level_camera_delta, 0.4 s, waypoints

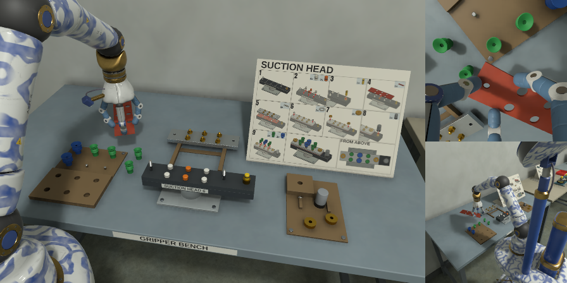R -255 548 822, 0 100 0, -25 0 97, 51, tips 0 -29 145, 31 16 146, -32 16 146. Base. Camera 1494, 1 59 81, 100 -1 0

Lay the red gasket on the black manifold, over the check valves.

R602479428499447500485t500508497i482493494m518492494 B500500500
